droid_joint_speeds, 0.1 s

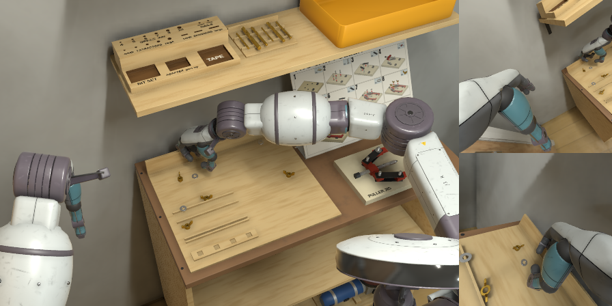R joints 136 17 -99 81 78 -55 40, 885 129 48, 0 0 -100, 86 50 0, 17, tips 24 32 133, 25 85 136, 9 54 93. L joints 144 79 -69 106 87 -93 26, 643 494 318, 0 0 -100, -100 0 0, 119, tips 22 14 152, 30 -130 154, 6 -130 154. Torso joints 280. Base. Camera -136 444 1195, 64 -26 -72, -40 -92 -2

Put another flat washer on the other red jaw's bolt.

[-0.05, -0.02, -0.02, 0.01, -0.08, 0.03, 0.07, 0.86, 0.000, 0.000, 0.000, 0.000, 0.000, 0.000, 0.000, 0.000, 0.000, 0.00, -0.01, 0.00, 0.00, 0.00, -0.01, 0.01, 0.00, 0.000, 0.000, 0.000, 0.000, 0.000, 0.000, 0.000, 0.000, 0.000, 0.000, 0.000, 0.000, 0.00]
